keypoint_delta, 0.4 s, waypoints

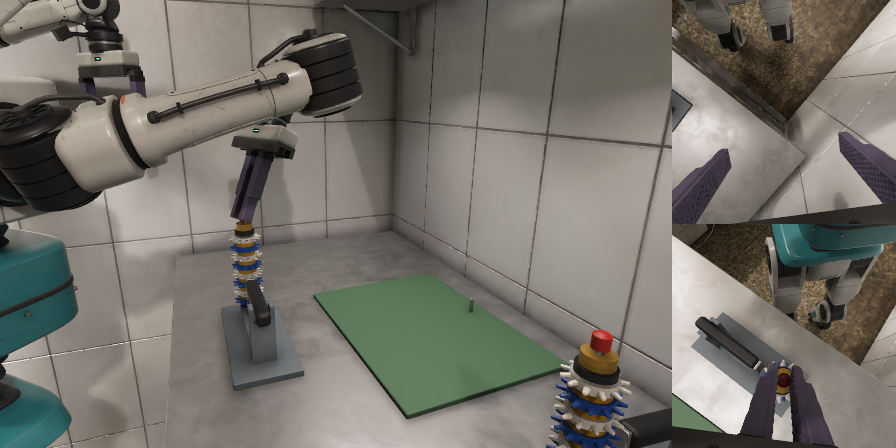R -175 203 749, -29 91 -31, -73 0 68, 15. L -473 72 937, 0 100 0, -92 0 39, 128. Base. Camera 1272, 0 29 96, 100 1 0

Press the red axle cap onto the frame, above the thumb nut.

R500500500522500481479500522 L499500500 B500500500
